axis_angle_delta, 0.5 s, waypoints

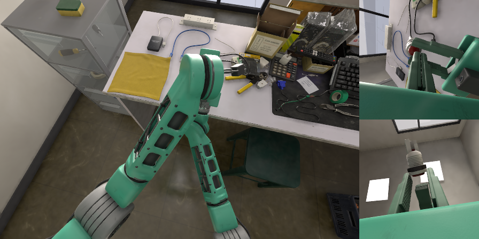R 624 -12 167, 82 0 58, 7 99 -9, 31. L 606 -11 160, 72 -11 -68, -69 -1 -73, 0. Base. Camera 255 13 549, 35 8 -93, 23 -97 0

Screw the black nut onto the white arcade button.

right position: -0.1 0.0 0.0; gripper: 0.0
left position: 1.9 -0.2 -1.1; rotation: 0.17 -0.56 -0.81 0.1
base: 0.0 0.0 0.0
